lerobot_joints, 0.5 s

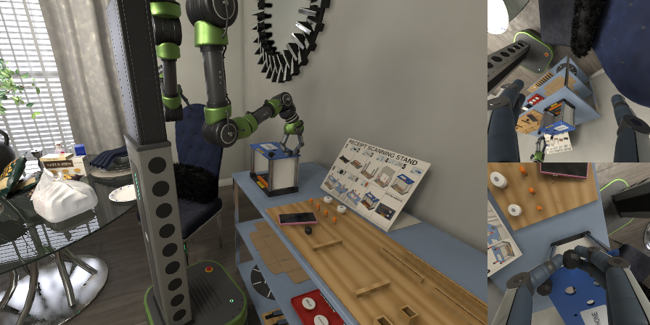R joints -9 -5 113 -21 -79 -144, 470 -195 242, -6 3 -100, -88 48 7, 14, tips 0 -14 144, 12 16 146, -12 18 146. L joints 80 9 122 44 -109 159, 242 562 392, 16 -29 -94, 88 48 0, 126, tips 0 75 145, 12 -74 147, -12 -74 147. Torso joints 831. Base. Camera -306 -955 582, 52 78 -34, 83 -56 -2
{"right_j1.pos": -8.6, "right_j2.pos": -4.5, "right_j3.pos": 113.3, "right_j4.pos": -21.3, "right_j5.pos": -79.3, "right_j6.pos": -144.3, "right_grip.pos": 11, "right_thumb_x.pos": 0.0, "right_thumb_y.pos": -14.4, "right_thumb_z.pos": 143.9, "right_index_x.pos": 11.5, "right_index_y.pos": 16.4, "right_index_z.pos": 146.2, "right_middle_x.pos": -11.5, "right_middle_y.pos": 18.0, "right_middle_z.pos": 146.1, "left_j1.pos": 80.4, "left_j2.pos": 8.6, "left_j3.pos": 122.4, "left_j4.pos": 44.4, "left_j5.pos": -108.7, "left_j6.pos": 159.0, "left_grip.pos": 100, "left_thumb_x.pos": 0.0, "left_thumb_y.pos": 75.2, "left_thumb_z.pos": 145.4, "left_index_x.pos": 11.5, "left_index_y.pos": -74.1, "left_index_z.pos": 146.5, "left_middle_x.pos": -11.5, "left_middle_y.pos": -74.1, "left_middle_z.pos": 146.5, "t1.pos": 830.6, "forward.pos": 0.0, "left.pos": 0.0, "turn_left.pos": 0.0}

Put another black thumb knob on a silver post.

{"right_j1.pos": -24.0, "right_j2.pos": 5.7, "right_j3.pos": 113.2, "right_j4.pos": -18.5, "right_j5.pos": -87.6, "right_j6.pos": -151.4, "right_grip.pos": 0, "right_thumb_x.pos": 0.0, "right_thumb_y.pos": 6.6, "right_thumb_z.pos": 133.9, "right_index_x.pos": 11.5, "right_index_y.pos": -4.2, "right_index_z.pos": 137.7, "right_middle_x.pos": -11.5, "right_middle_y.pos": -2.5, "right_middle_z.pos": 137.6, "left_j1.pos": 80.5, "left_j2.pos": 8.6, "left_j3.pos": 122.4, "left_j4.pos": 44.5, "left_j5.pos": -108.8, "left_j6.pos": 159.0, "left_grip.pos": 100, "left_thumb_x.pos": 0.0, "left_thumb_y.pos": 75.2, "left_thumb_z.pos": 145.4, "left_index_x.pos": 11.5, "left_index_y.pos": -74.1, "left_index_z.pos": 146.5, "left_middle_x.pos": -11.5, "left_middle_y.pos": -74.1, "left_middle_z.pos": 146.5, "t1.pos": 830.6, "forward.pos": 0.0, "left.pos": 0.1, "turn_left.pos": 0.0}
